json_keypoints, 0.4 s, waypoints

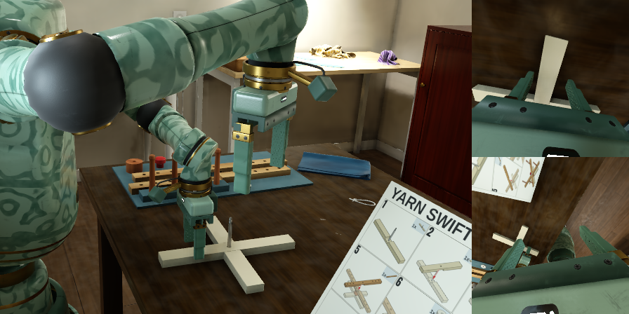R 419 -380 317, 0 0 -100, -66 -75 1, 110. L 388 -72 31, 1 0 -100, -10 100 0, 64. Base. Camera 194 -1036 585, 26 90 -34, 97 -25 5
{"right": {"points": [419.3, -379.1, 437.4, 462.0, -331.0, 317.0, 375.7, -428.3, 317.8]}, "left": {"points": [386.4, -71.7, 150.9, 383.6, -29.6, 30.9, 391.9, -113.7, 30.9]}, "base": [0.0, 0.0, 0.000]}

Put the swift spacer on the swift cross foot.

{"right": {"points": [419.4, -378.6, 437.5, 462.0, -330.6, 317.1, 375.7, -427.8, 318.0]}, "left": {"points": [455.7, 31.6, 242.1, 452.7, 73.9, 122.1, 460.9, -10.2, 122.1]}}
